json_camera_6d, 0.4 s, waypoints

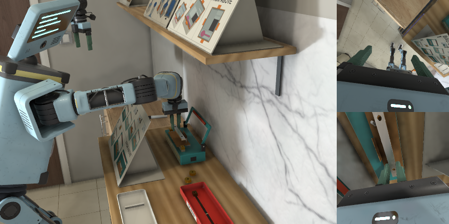R 34 67 1664, 5 92 38, -97 14 -21, 17. L -425 -331 1781, 5 92 38, 67 25 -70, 110. Base. Camera 799, -5 -92 -38
{"right": {"position": [0.034, 0.067, 1.664], "rotation": [0.247, 0.356, -0.901, -0.968, 0.137, -0.211], "gripper": 0.017}, "left": {"position": [-0.425, -0.331, 1.781], "rotation": [0.744, -0.288, 0.602, 0.666, 0.249, -0.704], "gripper": 0.110}, "base": [0.000, 0.000, 0.000]}

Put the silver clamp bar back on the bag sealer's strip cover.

{"right": {"position": [0.045, 0.065, 1.667], "rotation": [0.247, 0.356, -0.901, -0.968, 0.137, -0.211], "gripper": 0.000}, "left": {"position": [-0.425, -0.331, 1.781], "rotation": [0.744, -0.288, 0.602, 0.666, 0.249, -0.704], "gripper": 0.110}, "base": [0.000, 0.000, 0.000]}
